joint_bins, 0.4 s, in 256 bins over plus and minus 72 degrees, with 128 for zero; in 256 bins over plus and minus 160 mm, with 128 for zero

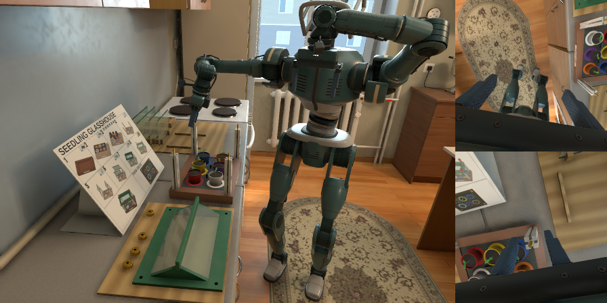R joints 79 78 -75 116 -105 99 103, 406 -412 183, 11 -24 -96, -92 -39 0, 44. L joints 126 21 -96 90 -57 97 -111, 414 53 378, 0 0 -100, 0 -100 0, 110. Torso joints 442. Base. Camera 1346 277 596, -79 -44 -42, -50 87 2

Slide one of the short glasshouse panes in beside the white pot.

129 158 134 129 135 111 56 103 128 128 128 128 128 128 128 255 128 128 128 128
